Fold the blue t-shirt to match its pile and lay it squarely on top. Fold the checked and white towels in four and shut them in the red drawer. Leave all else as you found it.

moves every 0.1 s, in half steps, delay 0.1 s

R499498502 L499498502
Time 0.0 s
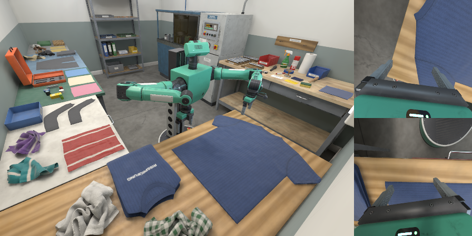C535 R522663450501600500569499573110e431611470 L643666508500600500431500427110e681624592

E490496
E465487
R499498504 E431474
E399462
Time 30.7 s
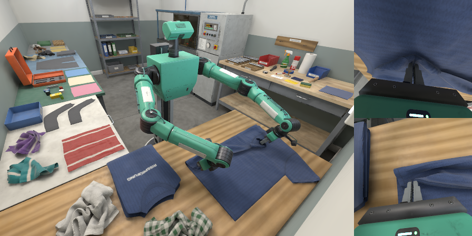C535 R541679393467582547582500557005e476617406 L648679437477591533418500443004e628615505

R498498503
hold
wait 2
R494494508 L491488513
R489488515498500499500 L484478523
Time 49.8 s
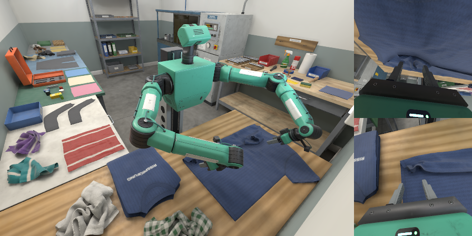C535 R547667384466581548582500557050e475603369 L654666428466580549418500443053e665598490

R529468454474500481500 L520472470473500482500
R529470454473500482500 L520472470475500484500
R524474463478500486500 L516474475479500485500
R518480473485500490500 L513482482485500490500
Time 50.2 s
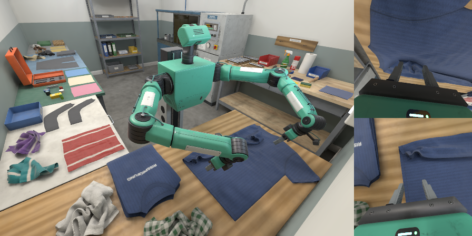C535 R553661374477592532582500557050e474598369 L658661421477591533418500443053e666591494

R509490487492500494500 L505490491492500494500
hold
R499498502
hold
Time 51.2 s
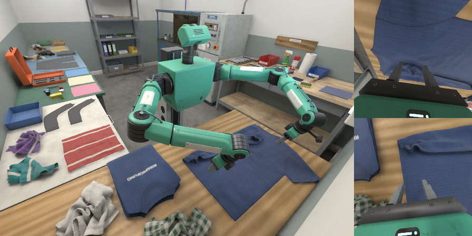C535 R555659371480594528582500557050e473596369 L659659420481594529418500443053e666589495

hold
R501500496497506500500 L502500494496500499500
R505502488496514502500 L508502488493500496500
R510506479494524500500 L513506482491500495500
R514508475493530502497 L515508476491500492500
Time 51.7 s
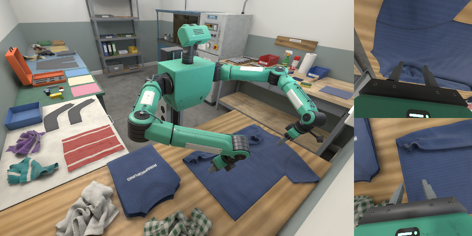C535 R556659370482594528586501552050e474596369 L661660418482595526418500443053e666589495

R513510472492532501500 L516510472489500491500e490500484
R513510472492532501500 L516508472487500491500
R512508471492532501500e510498501 L518506473487500491500
R513508472490532502500e518496500 L518508473487500491500
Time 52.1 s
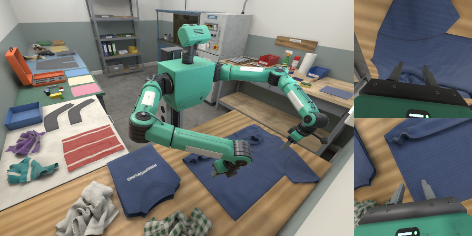C535 R559662363487596526595504530047e475597369 L664662412487598518418500443053e665589493

R515508470490534502500 L519508472487500491500
R515508470492534501497 L518508473487500491500
R512510471492532501500 L518508473487500491500
R512508471492532501500 L516506472487500491500
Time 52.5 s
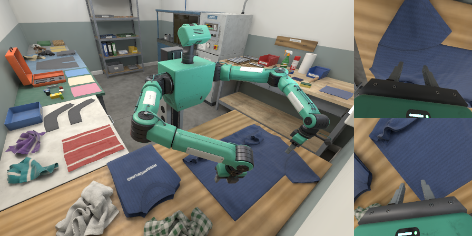C535 R562664357492597523600507506044e477596369 L668664406494599509418500443053e665590492

R513508472490532502500 L516506472487500491500
R513508472490534502500 L516508472487500491497
R512510471492534501500 L518508473487500491500
R512510468492532501497 L518506473488500492500
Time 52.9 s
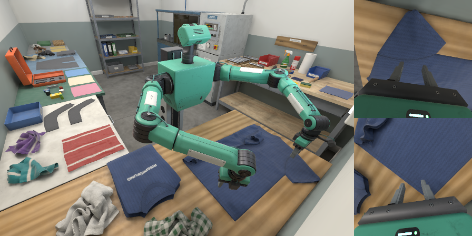C535 R565666350496598519598508482044e479597369 L672666399500600500418500443050e664591491

R513508469490532502500 L519506472488500490500
R515508470489532501500 L519506472488500490500e490506484
R512508471490532499500 L518506473487498491500e492506485
R510508469492532501500 L518504473487500491500e492508485
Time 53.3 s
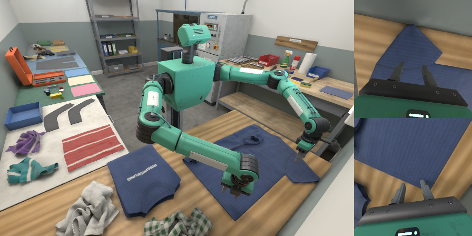C535 R568668344498599513591507459041e482597369 L676668393506599491418500443050e663593489

R512506471492534501500 L518506473487500491500
R513508472492534501497 L518506473488500492500
R512508471490532502500e529502503 L518506473488500492500
R510508469490532502500e534500503 L516508472487500491497
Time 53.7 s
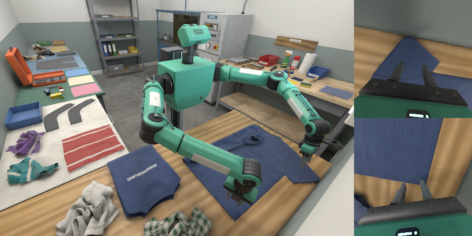C535 R570670337500600508579505438038e485598370 L680669387512598483418500443050e663594487

R512506468490532502500 L516508472487500491500
R512508471492532501500 L516506475487500491500
R509506477493526499500 L512502479491500492500
R506504484494520500500 L509502487492500494500
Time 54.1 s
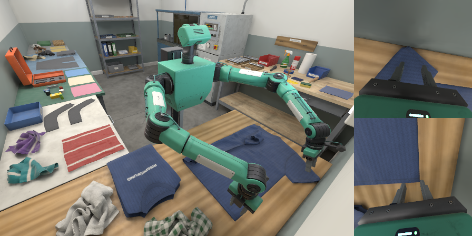C535 R573672330500600502562502422038e490598370 L684671381518595474418499443047e662596485

L504500493
R500498500
R499496502498500499500
hold
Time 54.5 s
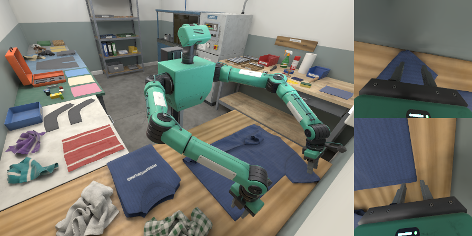C535 R574673329500600500557500418038e492598371 L685671379519594472418500443047e661597485

R499498502
R499500502 L500498503
R499508502502500501500 L503508503
R499520502503500503497 L506522502500500500497
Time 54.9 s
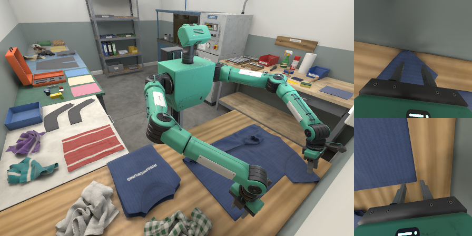C535 R574673328500600500557500418038e492598371 L685672379519594472418500443047e661597485

R500536500505500504500 L508538499
R500546497505500504500 L511546499
R498540499505500504500 L510542501e487530478
R497528500 L506530500
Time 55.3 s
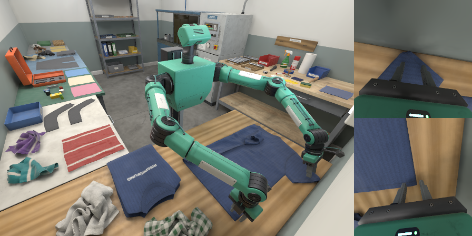C535 R574681327497600503557504418035e495603371 L688680379519594472418500443044e660602483

R499512502 L502512501
hold
hold
L499498502
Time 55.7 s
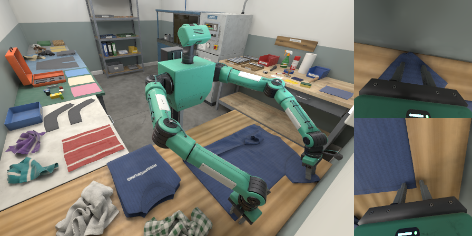C535 R574684327497600504557505418035e497605372 L688683379519594472418500443044e659604482

hold
R499500502
R497502503 L499500502
R497504503503500500500 L500502500
R496504502 L500504500
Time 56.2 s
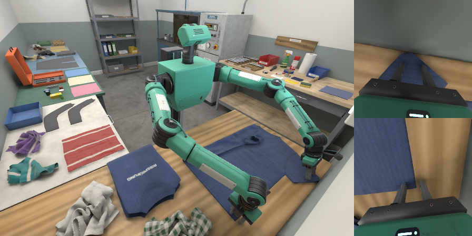C535 R574684327497600504557505418035e497605372 L688683379519594472418500443044e659604482

R499504502 L498504499
R499504502 L500504500
R497506503 L500504500500500500497
L500506500500500500496
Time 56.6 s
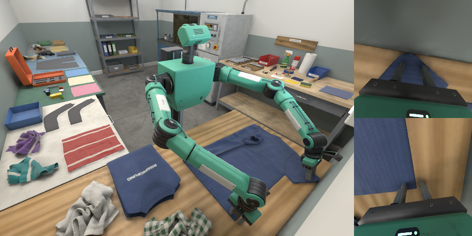C535 R574685327497600505557506418035e498606372 L689684378519594472418500443044e659605481

R499504502
L499506502500500500503
hold
hold
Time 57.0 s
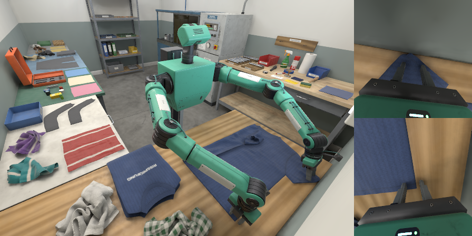C535 R574685327497600505557506418035e498606372 L689685378519594472418500443043e658606480

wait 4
R497504503500500500494 L499506502500500500493
R496504505
R495504506500500500489 L499506502500500500492
R496504507
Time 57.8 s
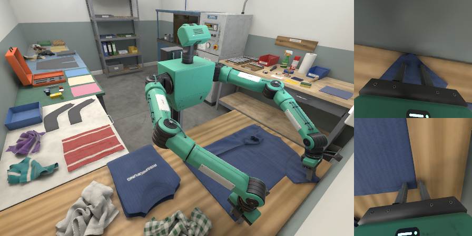C535 R573685328498600505557505418030e497606372 L689685378520594471418500443037e658606480

R495504506500500500493 L497506503500500500493
R495504506
R495504506500500500494 L497506503502500501492
R495504509
